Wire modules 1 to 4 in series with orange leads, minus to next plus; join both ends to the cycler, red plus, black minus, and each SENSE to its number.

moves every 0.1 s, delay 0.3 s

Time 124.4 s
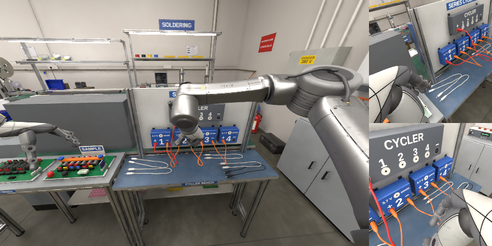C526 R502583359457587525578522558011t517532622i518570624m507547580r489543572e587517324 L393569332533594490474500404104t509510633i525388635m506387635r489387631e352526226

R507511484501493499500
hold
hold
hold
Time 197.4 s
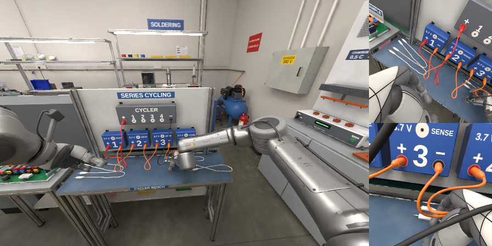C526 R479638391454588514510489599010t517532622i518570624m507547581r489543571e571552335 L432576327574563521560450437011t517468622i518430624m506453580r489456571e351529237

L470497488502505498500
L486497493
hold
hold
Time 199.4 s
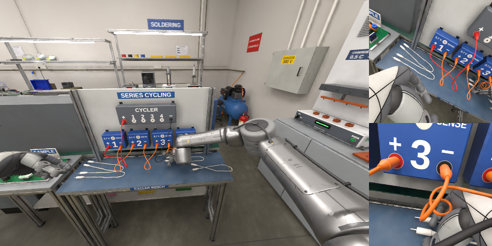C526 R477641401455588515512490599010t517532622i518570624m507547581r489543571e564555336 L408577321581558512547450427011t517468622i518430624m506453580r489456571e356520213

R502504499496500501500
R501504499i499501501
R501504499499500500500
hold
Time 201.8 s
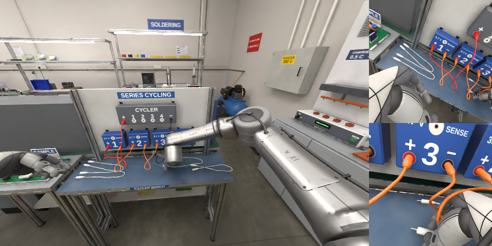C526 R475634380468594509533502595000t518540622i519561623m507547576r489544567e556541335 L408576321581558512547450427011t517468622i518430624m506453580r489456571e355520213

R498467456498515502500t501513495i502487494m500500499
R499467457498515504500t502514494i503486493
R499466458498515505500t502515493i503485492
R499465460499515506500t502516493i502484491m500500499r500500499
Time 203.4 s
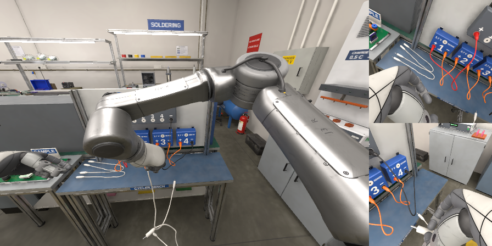C526 R468578332460585534590530532000t518541623i519561624m507548572r489545563e543509324 L408577321581558512547450427011t517468622i518430624m506453580r489456571e355520213

R493491548499508504500t503526486i505476484m500500499r500500499
R494491549499508504500t503526486i505475484
R494492549500508504500t503527486i505475483
R493493549500507504500t503528485i505474482r500501499
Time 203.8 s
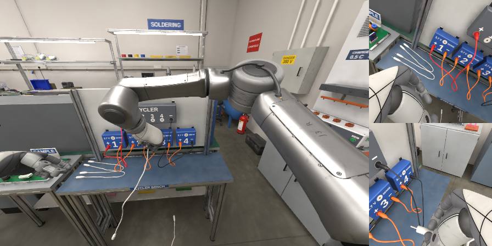C526 R464574353460584537592536518000t518541623i519561624m507548571r489545563e543512325 L408577321580558512547450427011t517468622i518430624m506453580r489456571e356520213

R494494547500506504500t503528484m500500499
R495495544501505503500t504529484i506473481
R497496535501503502500t504529483i506472480
R498497525501502501500t504530483m500501499
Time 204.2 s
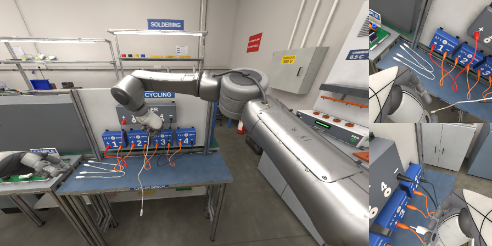C526 R460571378460583539591542505000t518541623i519561624m507548570r489546561e536518326 L408577321580558512547450427011t517468622i518430624m506453580r489456571e356520213

R500498513t504531482i507471479
Rt504531481r500500499
Rt503530483i506472480m500500499
Rt503525487i505476485m500500498r500501498
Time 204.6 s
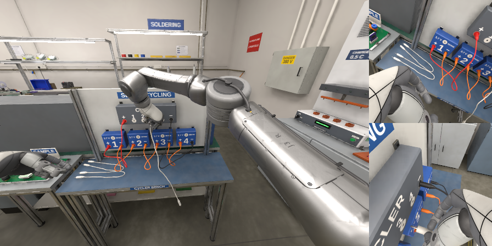C526 R459570390460582540590543502000t518541623i519561624m507549569r489546561e528522325 L408577321580558512547450427011t517468622i518430624m506453580r489456571e356520213

Rt502520490i504481489m500501497
Rt501516493i502485492m500501499
Rt501516493
Rt501516493m500499501
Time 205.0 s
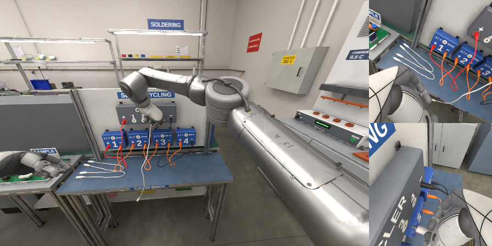C526 R459570390460582541590543502000t518541623i519561624m507549567r489547560e529522325 L408577321580558512547450427011t517468622i518430624m506453580r489456571e356520213

Rt501516492m500499501r500500501
Rt501516492
Rt501516492
Rt501516492
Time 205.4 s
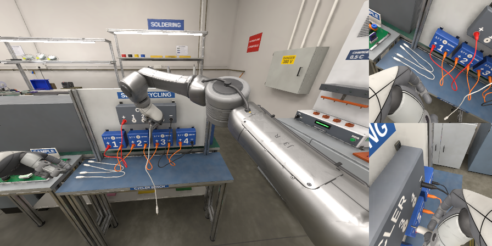C526 R459570390460582541590543502000t518541623i519561624m507549567r489547559e529521325 L408577321581558512547450427011t517468622i518430624m506453580r489456571e356520213

Rt501516492
Rt501516492
Rt501516492
Rt501516492
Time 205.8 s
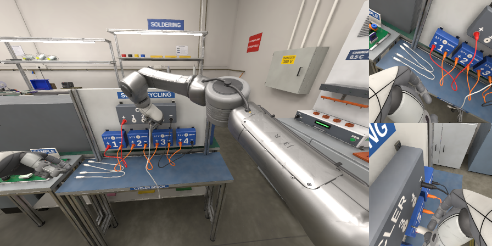C526 R459570390460582541590543502000t518541623i519561624m507549567r489547560e529521325 L408577321581558512547450427011t517468622i518430624m506453580r489456571e356520213

Rt501516492
Rt501516492
Rt501516492
Rt501516492
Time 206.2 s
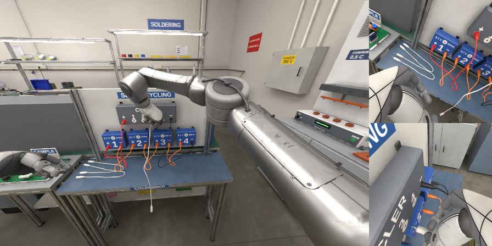C526 R459570390460582541590543502000t518541623i519561624m507549567r489547560e529521325 L408577321581558512547450427011t517468622i518430624m506453580r489456571e356520213

Rt501516492
Rt501516492
Rt501516492
Rt501516492
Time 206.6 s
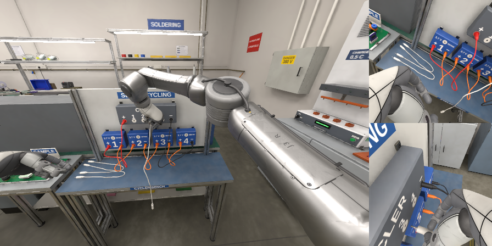C526 R459570390460582541590543502000t518541623i519561624m507549567r489547560e529521325 L408577321581558512547450427011t517468622i518430624m506453580r489456571e356520213

Rt501516492
Rt501516492
Rt501516492
Rt501516492
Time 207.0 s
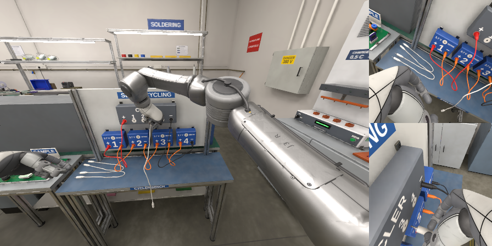C526 R459570390460582541590543502000t518541623i519561624m507549567r489547560e529521325 L408577321581558512547450427011t517468622i518430624m506453580r489456571e356520213

Rt501516492
Rt501516493
Rt501516493
Rt501516492
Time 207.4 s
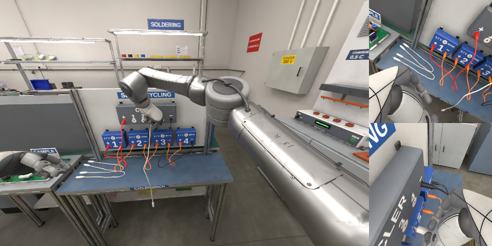C526 R459570390460582541590543502000t518541623i519561624m507549567r489547560e529521325 L408577321581558512547450427011t517468622i518430624m506453580r489456571e356520213

R501499499t501515493
R501499502501498500500t500514493i502487493
R500498505502496500500t500513494
R501498506t500513494i502488494
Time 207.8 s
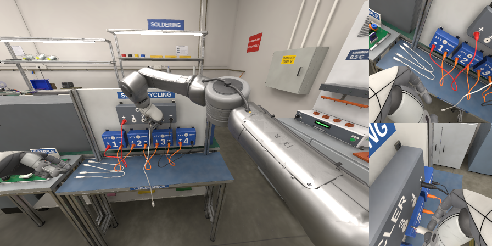C526 R459570390460582541590543502000t518541623i519561624m507549567r489547560e529521325 L408577321581558512547450427011t517468622i518430624m506453580r489456571e356520213

R501499505t500512494
R501498503499499500500t500512494i502489494
R502498502498499500500t500512494
R502498501t500512495
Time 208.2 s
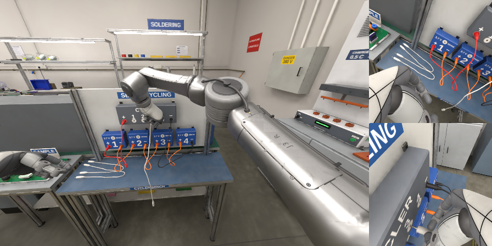C526 R458570393458581541590543506000t518541623i519561624m507549567r489547560e528522325 L408577321580558512547450427011t517468622i518430624m506453580r489456571e356520213

Rt500513494
Rt500512495i502490495
Rt500514494i503488494
Rt500516493i503485492
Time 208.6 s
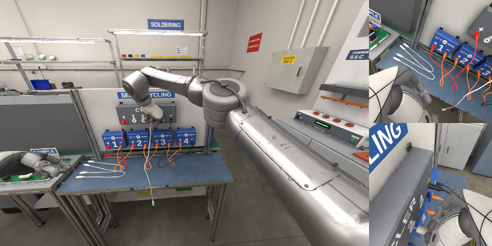C526 R459570394458582539590543506000t518540623i519561624m507549567r489547560e527523325 L408577321580558512547450427011t517468622i518430624m506453580r489456571e356520213

R502499500500499501500t501518491i503483490
R502500500501496501500t500519491
R502500501502495500500t501520491i504482490
R502499500501496500500t500515493i503487493
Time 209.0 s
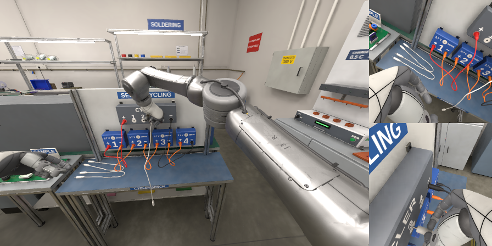C526 R459570394458582539590544506000t518541623i519561624m507549567r489547560e527523325 L408577321581558512547450427011t517468622i518430624m506453580r489456571e356520213

R501499499t500515493
Rt499510496i502491496
R500499500t499509496i500492496
Rt499511495i500490495
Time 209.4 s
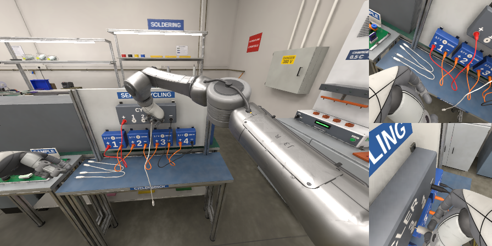C526 R459570394455581537589543512000t518541623i519561624m507549567r489547560e529522326 L408577321580558512547450427011t517468622i518430624m506453580r489456571e356520213

R501499500t500513494i502489494
Rt499509496i501493496
R502499501t499509496i501492496
R501499501t499511495i501490495
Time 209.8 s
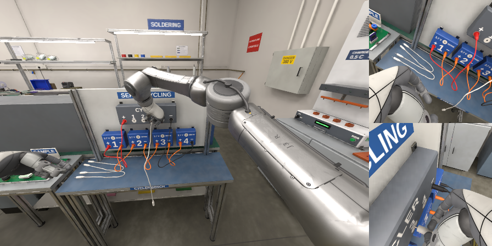C526 R459570395455581537589543512000t518541623i519561624m507549567r489547560e529522326 L408577321581558512547450427011t517468622i518430624m506453580r489456571e356520213

R501500501t499512495i502489495
Rt500514494i503487494
Rt500516493i503486493
Rt500517492i503484492
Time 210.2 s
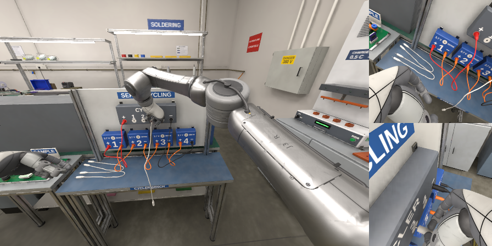C526 R459570395455581537589543512000t518541623i519561624m507549567r489547560e529523326 L408577321580558512547450427011t517468622i518430624m506453580r489456571e356520213

Rt500516492
Rt500516492
Rt500516492
Rt501516492i496485491
